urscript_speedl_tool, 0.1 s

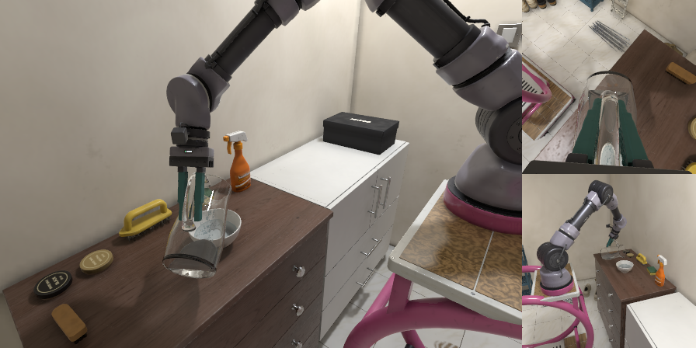R -158 337 495, -6 89 -45, -99 0 15, 21. Camera 1367, -2 45 89, 100 4 0

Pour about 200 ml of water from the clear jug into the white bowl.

speedl(in_tool([-0.154, -0.094, -0.156, -0.15, -0.54, 0.37]), a=5)
rq_move(255)
